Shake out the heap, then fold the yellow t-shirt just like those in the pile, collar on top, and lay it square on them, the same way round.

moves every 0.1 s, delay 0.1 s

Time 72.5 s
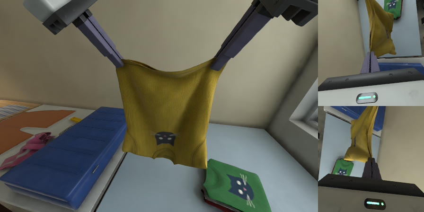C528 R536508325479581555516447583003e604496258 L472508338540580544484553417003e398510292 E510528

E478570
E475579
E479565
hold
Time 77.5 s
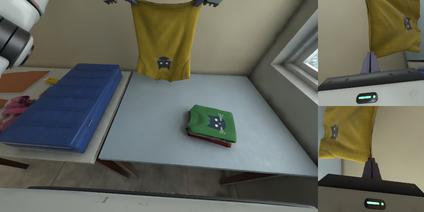C550 R541515409489548587510414549003e589507292 L473516422543548576490587451003e425516306 E503550

R498522483498500501500 L496522483498500500500e468516493
R497523480497500501500 L496524480498500500500e468513492
R496524479497500500500 L496524479497501500500
R496525479497500500500 L496524479497501501500
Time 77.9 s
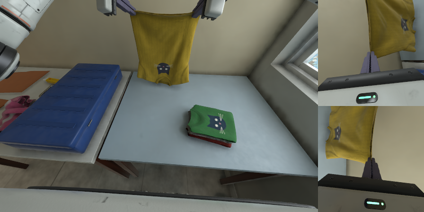C550 R540524402489550586511415551003e595510290 L472525415543550575490585449003e412523303 E503550

R496525479496500500500 L496524478496500501500
R497524477496501500500e510502494 L496524477496500501500
R496524476496501501500e510502494 L495524476496500501500
R496523476496500501500 L494525476495500501500
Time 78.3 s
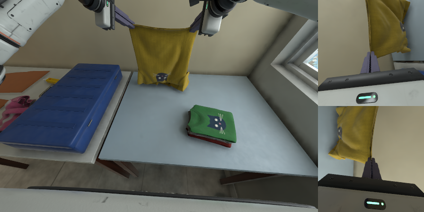C550 R538535392489554583511417555003e601512287 L470535406542554573489583445003e402528299 E503550

R496524476495500500500 L495524476495500501500
R495525474495500500500 L496524475496500501500
R495525473495500501500 L495524473496500501500
R495524473496500501500 L494524472496500501500
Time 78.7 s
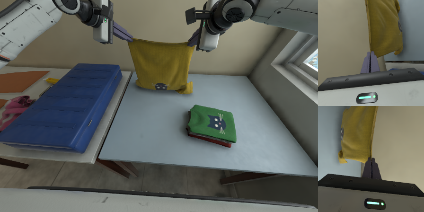C550 R536546381489559580512421560003e605514285 L467546395541559570488579440003e394533294 E503550

R494522474496501500500 L495522473496500501500
R495519478496501500500 L496518478496500501500
R496514484e503500498 L497514484497500501500
R499507492 L499508492
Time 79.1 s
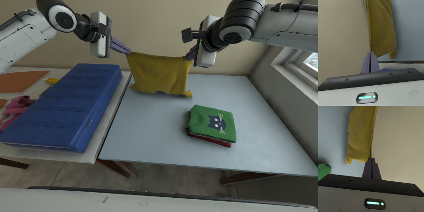C550 R533556370489564576513425565003e608517284 L465556383540563566488575436003e387536289 E503550

R500501498499500500500
L500500500
R500500500
L500499500
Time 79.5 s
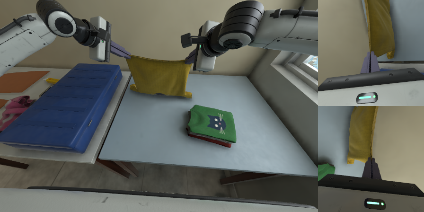C550 R533558367489565575513426566003e608517284 L465558381540564566487574435003e386536287 E503550

hold
R500500500
hold
hold
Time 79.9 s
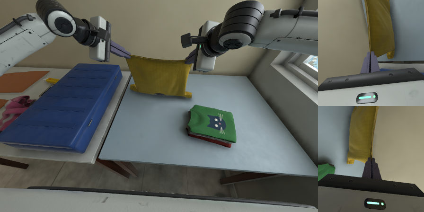C550 R533558367489565576513426566003e608517284 L465558381540564566487575435003e386536288 E503550

hold
hold
hold
hold
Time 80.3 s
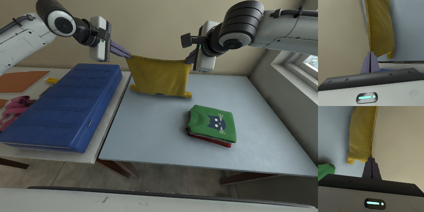C550 R533558367489565576513426566003e608517284 L465558381540564566487575435003e386536288 E503550

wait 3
R499506494499500501500 L499506494498500501500
R497514487497500501500 L497514487497500501500
R497522479495500501500 L495522479496500501500
R495526474494500501500 L494527474494500501500e487503486
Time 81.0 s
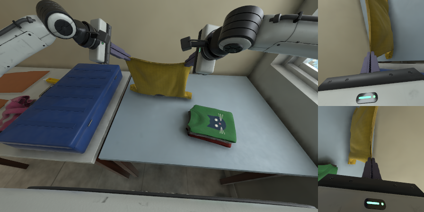C550 R532561365488566574514427567003e608518283 L464561378539566564487573433003e384537286 E503550

R495528472494500501500 L494528472493500501500
R495528473494500501500 L495528473493500501500
R495528473494500501500 L495528473494500501500
R496528474493500501500e502506500 L495527474494501501500
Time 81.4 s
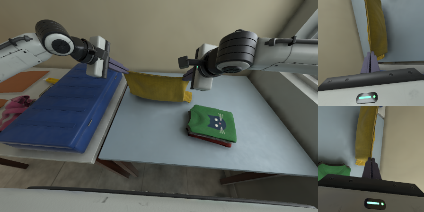C550 R530572353487572569515433573003e610521283 L462573367538572558486567427003e379539280 E503550

R496526474493500501500e502505500 L495526474493501501500
R495525475494500501500e501506501 L495526475493500502500
R495525475494500501500 L495526475494500502500
R495524476493500501500 L495524476494500501500
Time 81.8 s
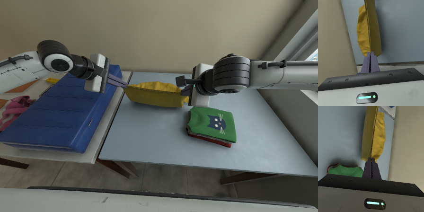C550 R528584341486577562516440579003e610525283 L459585355537578551484559421003e376541275 E503550

R495524476494500501500 L495523476494500501500
R495523476494500501500 L495523477494500501500
R496523477494500501500 L496523478494500502500
R496523478494500501500 L496522478494500502500
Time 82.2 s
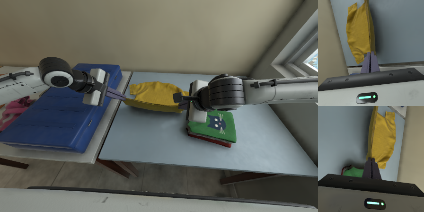C550 R526595331485582555517448584003e610529284 L457595344535582544484552416003e373543270 E503550

R496522479495500500500 L496522478494500501500
R496522479495500500500 L495522479495500501500
R496521479494500501500 L496522479495500502500
R496520479494500501500 L497520479494500502500
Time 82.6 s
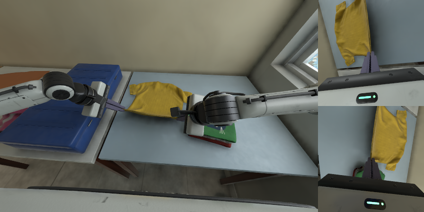C550 R524605321484586548517455587003e609535286 L455605335533586538483545412003e371544267 E503550

R496519480494500501500e497507502 L496518480494500502500
R496517481495500500500 L495517481495500501500
R496514482495500500500 L496515482495500501500
R497513482495500501500 L497514482495500501500
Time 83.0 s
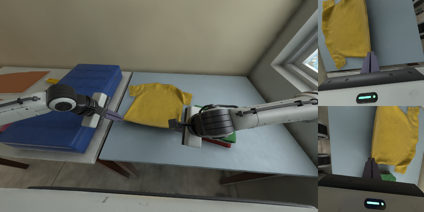C550 R522614312483590541518462591003e607539287 L453614326531590531482537409003e370545264 E503550

R497512483496500501500 L497512483496500501500
R497511483497500501500 L497510483497500501500
R497510484497500500500 L497509484497500501500
R497509484497500500500 L497509485497500501500
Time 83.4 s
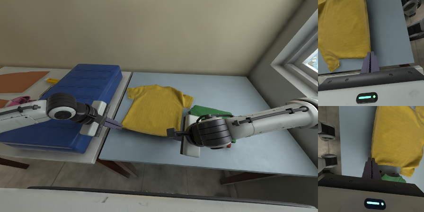C550 R521619304482592535519468593003e606543287 L452620318530592525481532407003e369546262 E503550

R497508485497500501500 L497508485497500500500
R497506486497500501500 L497507485497500500500
R498505488497500500500 L498505488497500501500
R499503492498500500500 L498503493
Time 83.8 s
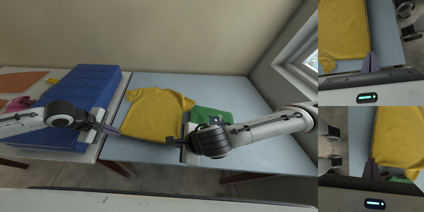C550 R519623298481593531519472594003e605547287 L451623311529593521481528406003e368546259 E503550

L499501497499500500500
hold
R500500500 L500500500
hold
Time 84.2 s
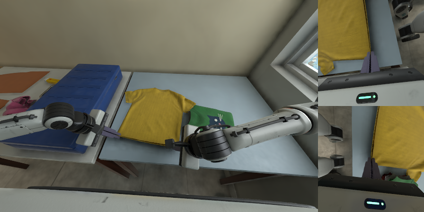C550 R519624296481594530519474595003e605547287 L450624309529594520481526405003e368546258 E503550

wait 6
R500500500500500500510 L500500500500500500510
hold
hold
hold
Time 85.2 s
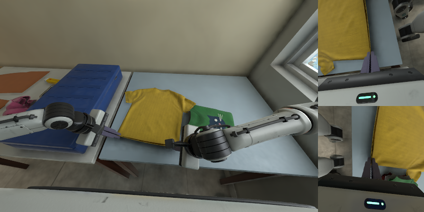C550 R519624296481594530519474595012e604547287 L450624309529594520481526405003e368546258 E503550

R500500500500500500511 L500500500500500500512
hold
hold
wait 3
R500496498500500500505 L500496497500500500504
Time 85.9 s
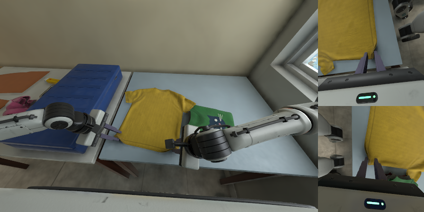C550 R519624296481594530519474595024e604547287 L450624309529594520481526405024e368546258 E503550

R499490496500500500513e499493503 L499490495500500500513
R499484495e498488504 L499484495
R499480496500500500517 L499481497500500500516
R500479499 L500479499
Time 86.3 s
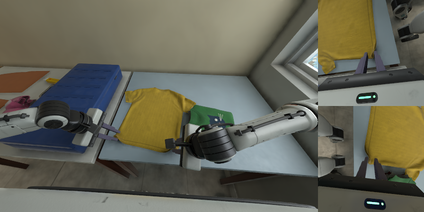C550 R519619294481594530519474595034e604544288 L450619308529594520481526405024e367544256 E503550

R500479501499500500504 L500479501500500500504
R501479503 L501479503
R501479505500500500503 L501479505499500500504
R501479508 L502479508
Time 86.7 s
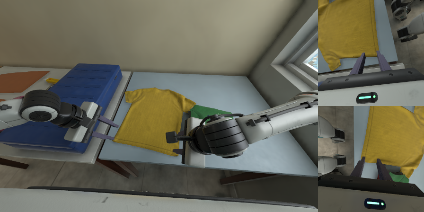C550 R519610294481594529519474595045e605538288 L450610308529594520481526405044e366541256 E503550

R502480510 L502480510
R502484509 L502484509
R501488508 L502488507e501495506
R501494505 L501494504
